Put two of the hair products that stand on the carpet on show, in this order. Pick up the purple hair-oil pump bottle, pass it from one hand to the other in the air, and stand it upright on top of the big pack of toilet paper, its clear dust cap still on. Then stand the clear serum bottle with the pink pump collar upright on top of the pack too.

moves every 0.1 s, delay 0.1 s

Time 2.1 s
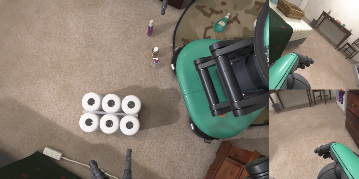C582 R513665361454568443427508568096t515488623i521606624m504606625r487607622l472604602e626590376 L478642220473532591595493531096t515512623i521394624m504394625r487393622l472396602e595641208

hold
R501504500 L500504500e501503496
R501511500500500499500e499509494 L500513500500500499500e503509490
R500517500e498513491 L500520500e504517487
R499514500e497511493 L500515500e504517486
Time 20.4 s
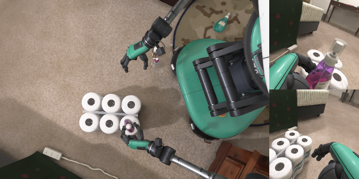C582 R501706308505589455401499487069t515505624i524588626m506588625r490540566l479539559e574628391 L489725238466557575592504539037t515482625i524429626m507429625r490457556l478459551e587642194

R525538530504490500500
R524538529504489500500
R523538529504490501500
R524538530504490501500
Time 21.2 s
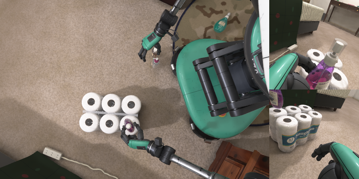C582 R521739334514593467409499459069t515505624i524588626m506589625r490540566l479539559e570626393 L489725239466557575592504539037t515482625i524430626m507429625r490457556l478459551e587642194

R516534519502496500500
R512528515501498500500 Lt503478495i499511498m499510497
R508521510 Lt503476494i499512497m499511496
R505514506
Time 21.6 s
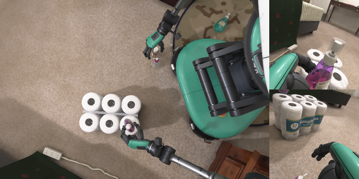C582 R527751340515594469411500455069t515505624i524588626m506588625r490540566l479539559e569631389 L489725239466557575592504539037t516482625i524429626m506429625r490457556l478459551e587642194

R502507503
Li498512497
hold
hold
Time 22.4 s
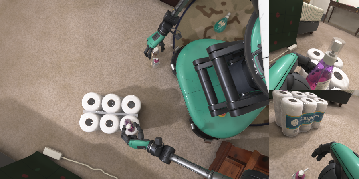C582 R527754341515594469411500455069t515505624i524588626m506588625r490540566l479539559e569633387 L490728239465556575592505539037t516481624i523429625m506429625r490457556l478459551e585644197

L500505500t501476494
L500504500
hold
hold
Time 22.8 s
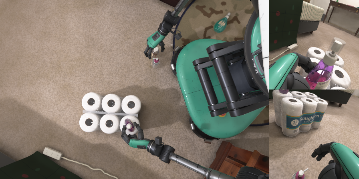C582 R527754341515594469411500455069t515505624i524588626m506589625r490540566l479539559e569633387 L489730238465556575592506539037t515481624i523429625m506429625r490457556l478459551e583644198

L501500500
hold
hold
hold
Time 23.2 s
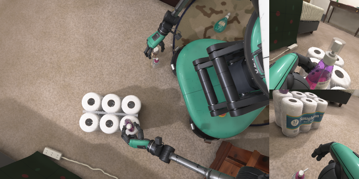C582 R527754341515594469411500455069t515505624i524588626m506588625r490540566l479539559e569633387 L490730238465556575592506539037t515481624i523429625m506429625r490457556l478459551e584644198

hold
L501501500
hold
hold
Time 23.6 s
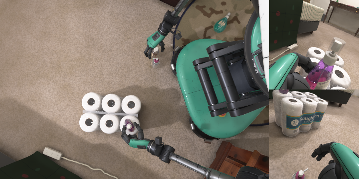C582 R527754341515594469411500455069t515505624i524588626m506588625r490540566l479539559e569633387 L490730238465556575592506539037t515481624i523429625m506429625r490457556l478459551e584644198

Lt501482496i499510498m500509497
L500501500500501500500t500494499i500503499m500503499
Lt500501500i500499500m500499500
Lt500501500i500499500m500499500
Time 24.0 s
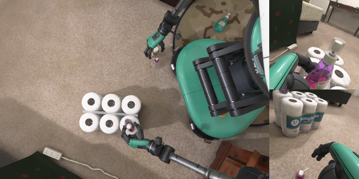C582 R527754341515594469411500455069t515505624i524588626m506588625r490540566l479539559e569633387 L490730238465556575592506538039t516483624i524428625m506428625r490457556l478459551e583644198

Lt500502500i500498500m500498500
L501499499t500502500i500498500m500498500
L502495494499501499500t500505500i499494500m500493500r500501501l500501501
R500500500 L502489486499503498500t499509500i500489500m500489500r500501502
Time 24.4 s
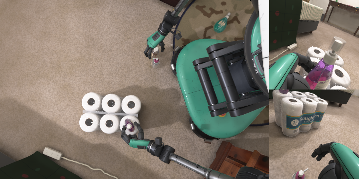C582 R527754341515594469411500455069t515505624i524588626m506588625r490540566l479539559e569633387 L490730238466556575592505538044t516485624i524426626m506426625r490457556l478459551e583644198

R501505499 L502481476498507497500t499513500i500485500m500485500r500502506l500501504
R502513497 L502476467497509495500t500515500i500483500m500484500r500501504
R504521495 L494476462494507495500m500488500r500501507l501501506
R505527494 L485479463491505495500
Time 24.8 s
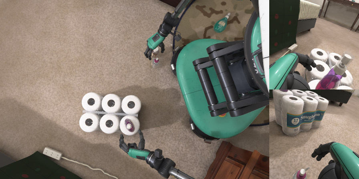C582 R528759340515594469410500455069t515505624i524588626m506589625r490540566l479539559e568637382 L491721225477563574596501529081t515502625i523405626m506406626r490459562l478460555e581632182

R505527493 L480484469491503496500t500501500r500501503l501501504
R503523493 L481488475492501497500r500500502
R503517495 L485492482494500498500
R502511497 L490494489496500499500r500500501
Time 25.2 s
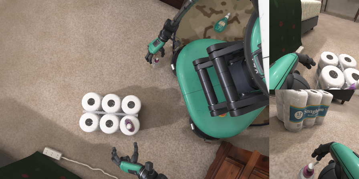C582 R530769338515594469411500455069t515505624i524588626m506589625r490540566l479539559e564645370 L483716213482572567596500527084t515503624i523404626m506404625r490459566l479461559e574624176

R501506498 L495497495
L498498498499500500500
hold
hold
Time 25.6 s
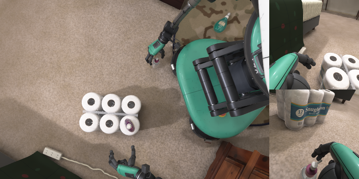C582 R530771337515594469411500455069t515505624i524588626m506588625r490540566l479539559e564646368 L482716212482573565596500527084t515503624i523404626m506404625r490460566l479461559e573623176

hold
hold
L500500501
L500500502
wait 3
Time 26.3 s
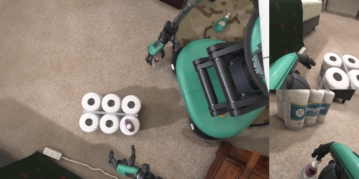C582 R530771337515594469411500455069t515505624i524588626m506588625r490540566l479539559e564646368 L482716212482573565596500527084t515503624i523404626m506404625r490460566l479461559e573623176

Rt500506500i500496500m501494500
Rt500511500i500490500m501489500
Rt500512500i500490500m500488500
Rt500511500i500489500m500488500
Rt500510500i500488500m500488500
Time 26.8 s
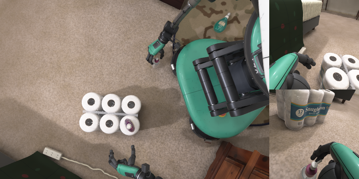C582 R530771337515594470411500455044t515517625i524577626m506575625r490540566l479539559e564646368 L482716212482573565596500527084t515503624i523404626m506404625r490460566l479461559e573623176

Rt500509500i500487500m500488500
Rt500510500i500488500m500489500
Rt499510500m500495500
Rt500501499i499497499m500499499
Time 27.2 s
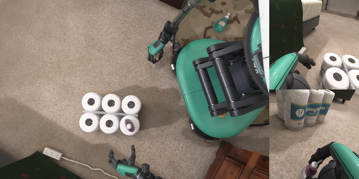C582 R530771337515594469411500455022t515527625i524564626m507563626r490540566l479539559e564646368 L482716212482573565596500527084t515503624i523404626m506404625r490460566l479461559e573623176

Rt501508497i499495498m500496498r500501498l500500499
Rt502515495i498491497m499493497r500500497l501500497
R500499500t502518495i499491497m499492497
Rt502519495i498489497m499491497r500500497l501501497
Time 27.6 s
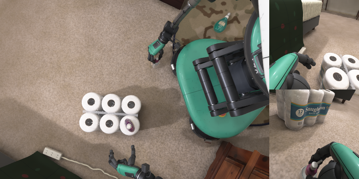C582 R530771337515594470411500455020t515528624i524563626m506562625r491540563l479539557e564646368 L482716212482573565596500527084t515503624i523404626m506404625r490460566l479461559e573623176

Ri498488497r500500497
Rt502519494l500500498
Ri499488496r500500497l500500498
hold
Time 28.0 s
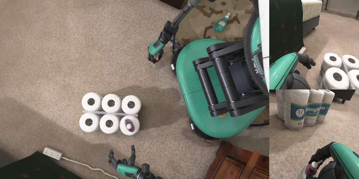C582 R530771337515594469411500455019t515528624i524563626m505561625r491540560l479540554e564646368 L482716212482573565596500527084t515503624i523404626m506404625r490460566l479461559e573623176

R500495500t502517495i499489496r499500497l500501498
R500486500
R500474501
R499460500t502516495i498490497m500493497r500501499l500501498
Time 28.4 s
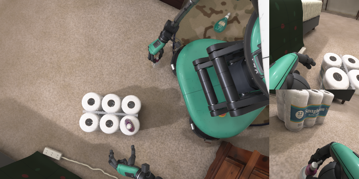C582 R530765337515594470411500455019t515528624i525563626m505561625r490540558l478541552e567642376 L482716212482573565596500527084t515503624i523404626m506404625r490460566l479461559e573623176

R497450495
R493446487
R488449478499500501500t502517495r500502499
R483455470
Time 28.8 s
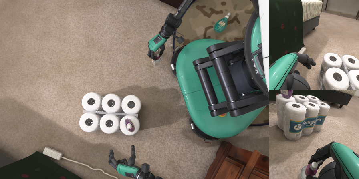C582 R527744333515594470410500456019t515528624i524563626m506561625r490541557l478542551e573628391 L482716212482573565596500527084t515503624i523404626m506404625r490460566l479461559e573623176

R479461463
R476467459
R475470457e480504499
R475471457
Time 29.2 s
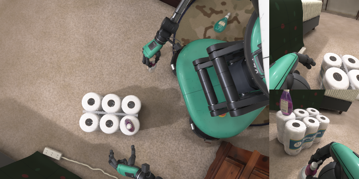C582 R519731318515594470410500456019t515528624i524563626m506561625r490542556l478542551e570627393 L482716212482573565596500527084t515503624i523404626m506404625r490460566l479461559e573623176

R475471457
R475471457
R475471457499500501500
R475471457
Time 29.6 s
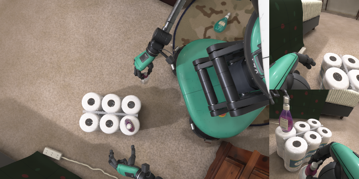C582 R507717297514594469410499456019t515528624i524563626m506561625r490542556l478542551e559632388 L482716212482573565596500527084t515503624i523404626m506404625r490460566l479461559e573623176

R475471457
R475471458
R475473458
R475477458
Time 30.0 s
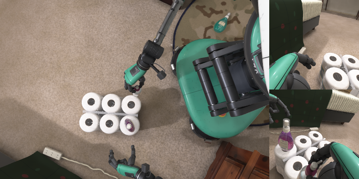C582 R497706279514594469410499455019t515528624i524563626m506561625r490542556l478542551e550639378 L482716212482573565596500527084t515503624i523404626m506404625r490460566l479461559e573623176

R479489464
R485506474
R492516486
R496516495
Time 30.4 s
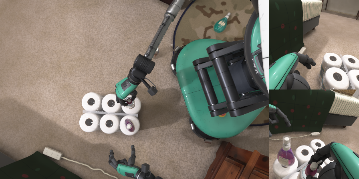C582 R490706267514594469411499455019t515528624i524563626m506561625r490542556l478542551e545644368 L482716212482573565596500527084t515503624i523404626m506404625r490460566l479461559e573623176

R499511499
R501505500
Rt503517495i498489496
hold
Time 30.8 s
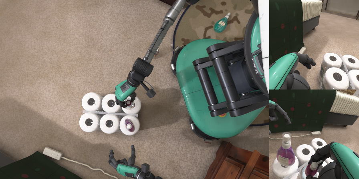C582 R490710266514594469411499455019t515528624i524563626m506561625r490542556l478542551e546645365 L482716212482573565596500527084t515503624i523404626m506404625r490460566l479461559e573623176

hold
hold
hold
R500506500501500500500t502519494e497500498
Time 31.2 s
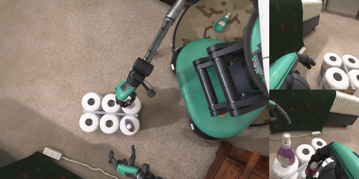C582 R490710267514594469411499455019t515528624i524563625m506561625r490542556l478542551e546645365 L482716212482573565596500527084t515503624i523404626m506404625r490460566l479461559e573623176

R501513499e498501495
R501516499501500500500
R501514499501500500500
R501510499
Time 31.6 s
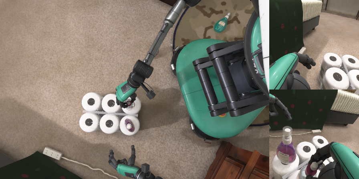C582 R490716266514595471411500455019t515528624i524563625m506561625r490542556l478542551e545646362 L482716212482573565596500527084t515503624i523404626m506404625r490460566l479461559e573623176

R500505500
R500502500
hold
hold
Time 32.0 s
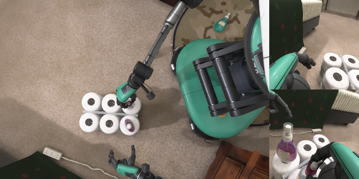C582 R490718266514595471411500455019t515528624i524563625m506561625r490542556l478542551e545646361 L482716212482573565596500527084t515503624i523404626m506404625r490460566l479461559e573623176

Ri497488496
Rt502514496i498491497m500494497
Rt501505499i500497499m500498499
R500500501500499500500t500499500i501500500m500501500
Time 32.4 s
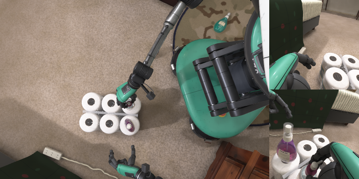C582 R490718266514595471411500455020t515528624i523563625m506561625r490542556l478542551e546646361 L482716212482573565596500527084t515503624i523404626m506404625r490460566l479461559e573623176

Ri500501500m500501500
R500500500t499498500i500502500m500502500
Rt500498500i500502500m500502500
Rt500495500i500507500m500507500r500499501l500499501
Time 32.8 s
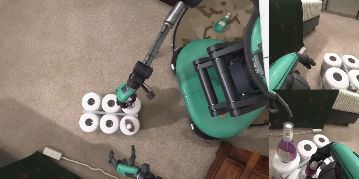C582 R490718266514595471411500454024t515526624i524566626m506563625r490542556l478542551e545646362 L482716212482573565596500527084t515503624i523404626m506404625r490460566l479461559e573623176

Rt500490500i500511499m500513500r500497503
R500498500t500486500i500515499m500517500r500498506l500499504
R499492502t500483500i500516500m500518500l500499503
R498483505500501500500t500489500i499512500l501499506
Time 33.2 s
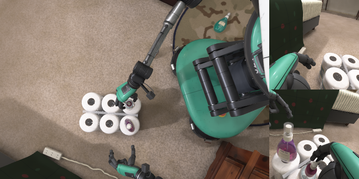C582 R490717266514595471411500454050t515514624i524579625m506579625r490540560l478540553e545646362 L482716212482573565596500527084t515503624i523404626m506404625r490460566l479461559e573623176

R496471510r500500502l500500503
R493462514499501499500r500500502l500500503
R489461522495500497500r500500502l500500502
R488466527491499495500r500500502l501499502
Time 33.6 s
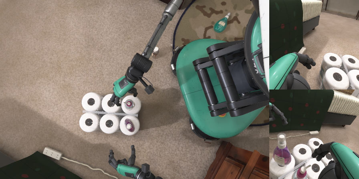C582 R487702273516594468410500456068t515505624i523588625m506588625r490540564l478540558e543641372 L482716212482573565596500527084t515503624i523404626m506404625r490460566l479461559e573623176

R487474527490499495500r500500502
R488481524490500495500m501501500
R491488518492500496500e489479520
R494492512495500497500
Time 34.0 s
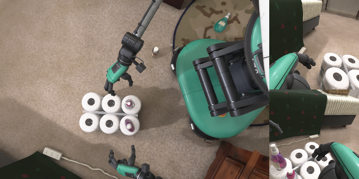C582 R483694282521588457410500456068t515505624i523588625m506588625r490540566l479539559e540633381 L482716212482573565596500527084t515503624i523404626m506404625r490460566l479461559e573623176

R497496506
hold
hold
R500500500
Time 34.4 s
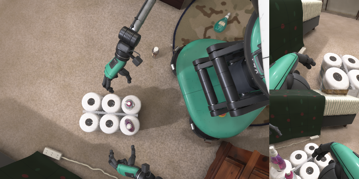C582 R481693284523586455411500455068t515505624i523588625m507589625r490540566l479539559e537629385 L482716212482573565596500527084t515503624i523404626m506404625r490460566l479461559e573623176

hold
hold
hold
hold
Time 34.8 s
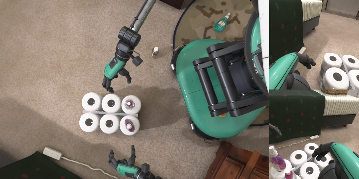C582 R481693284523586455411500455068t515505624i523588625m507589625r490540566l479539559e537629385 L482716212482573565596500527084t515503624i523404626m506404625r490460566l479461559e573623176

hold
hold
hold
hold
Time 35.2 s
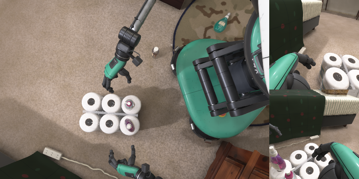C582 R481693284523586455411500455068t515505624i523588625m507589625r490540566l479539559e537629385 L482716212482573565596500527084t515503624i523404626m506404625r490460566l479461559e573623176

done
